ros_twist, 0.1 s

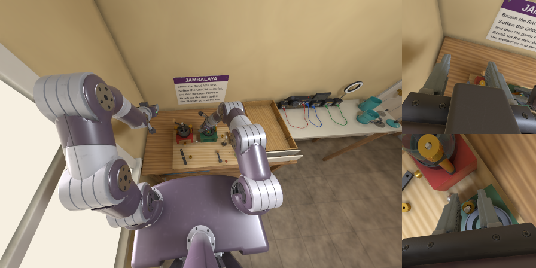R 575 -62 993, 22 45 -87, 90 -44 0, 30. L 536 216 1297, 82 5 -57, 6 -100 0, 60. Base. Camera 12 -6 1839, 52 -5 -85, -10 -100 0

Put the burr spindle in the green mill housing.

right_twist: {linear: {x: -0.008, y: -0.013, z: 0.120}, angular: {x: -0.02, y: 0.02, z: 0.09}}
right_gripper: {position: 0.033}
left_twist: {linear: {x: 0.000, y: 0.000, z: 0.000}, angular: {x: 0.00, y: 0.00, z: 0.00}}
left_gripper: {position: 0.060}
cmd_vel: {linear: {x: 0.000, y: 0.000}, angular: {z: 0.00}}
